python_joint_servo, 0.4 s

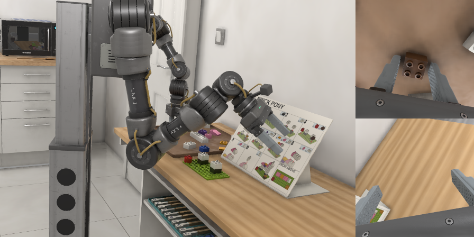R joints 6 -3 22 135 -42 -88 50, 502 -345 252, 75 -22 -63, -42 -89 -19, 110. L joints 67 76 -122 103 -38 -16 -34, 284 535 22, -1 0 -100, 59 -81 -1, 45. Torso joints 846. Base. Camera 112 -1443 566, 9 97 -24, 99 -7 7
right.servo_j([0.103, -0.044, 0.384, 2.361, -0.742, -1.544, 0.870])
right.gripper.move(0.110)
left.servo_j([1.166, 1.335, -2.121, 1.797, -0.659, -0.273, -0.586])
left.gripper.move(0.045)
torso.move(0.846)
base.move(0.000, 0.000, 0.000)

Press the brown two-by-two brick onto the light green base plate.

right.servo_j([0.103, -0.044, 0.385, 2.360, -0.741, -1.543, 0.869])
left.servo_j([1.163, 1.336, -2.121, 1.799, -0.653, -0.277, -0.588])
left.gripper.move(0.005)
